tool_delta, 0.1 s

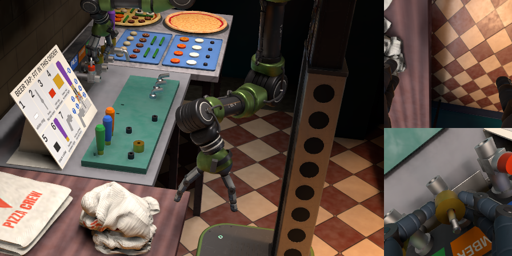R -309 866 2029, -11 98 -14, -60 -18 -78, 27, tips 0 -23 144, 12 21 146, -12 22 146. L 90 891 1180, -12 98 -15, 99 10 -13, 126, tips 0 75 145, 12 -74 147, -12 -74 147. Base. Camera 994, 3 50 87, 100 -6 0

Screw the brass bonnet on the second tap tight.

R501501499501489565485t500529487i500478492m500476491 L500500500500500500500 B500500500
